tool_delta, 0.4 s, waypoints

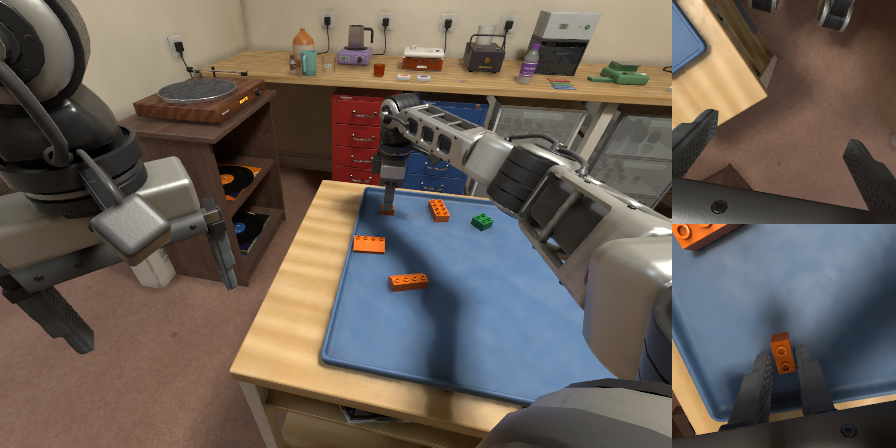R 122 406 589, 0 100 0, -19 0 -98, 21. L -158 227 171, 0 100 0, -84 0 -55, 110. Base. Camera 1224, 0 62 78, 100 0 0

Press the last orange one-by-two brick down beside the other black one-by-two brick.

R500500500500500500479 L500500500 B500500500
